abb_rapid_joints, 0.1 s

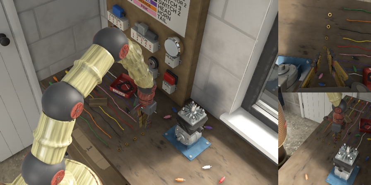R joints 16 33 31 90 0 26 5, 577 -155 80, 0 0 -100, 36 93 0, 22. Torso joints 334. Base. Camera -320 -410 1306, 65 21 -73, 32 -95 2
MoveAbsJ [16.0,33.3,30.6,90.0,0.3,25.7,4.9], vmax, fine, tool0;
g_MoveTo 22.0;
Set_torso [334.0];
Set_base [0.0,0.0,0.0];

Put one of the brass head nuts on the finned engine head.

MoveAbsJ [15.6,34.0,31.7,90.4,0.3,23.6,-0.2], vmax, fine, tool0;
Set_base [0.1,0.0,0.0];
